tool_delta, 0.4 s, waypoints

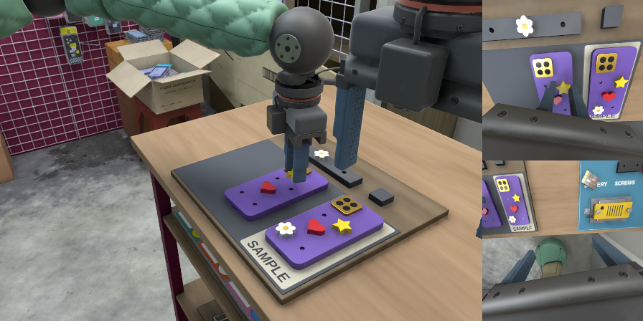R 125 182 259, 0 100 0, 65 0 -76, 110. L 77 362 559, 0 100 0, 24 0 -97, 26. Camera 426, -2 52 85, 100 3 0

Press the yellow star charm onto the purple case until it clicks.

R501500500 L493501506500500500474
